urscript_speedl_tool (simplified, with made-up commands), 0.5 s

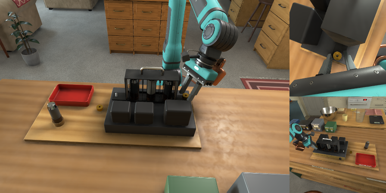R 163 465 524, -33 92 -19, -50 0 86, 35. Base. Camera 547, 1 68 74, 100 -2 0

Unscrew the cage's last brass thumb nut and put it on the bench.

speedl(in_tool([0.002, -0.006, 0.002, -0.80, 0.00, 1.92]), a=5)
rq_move(175)
set_base([0.000, 0.000, 0.000])
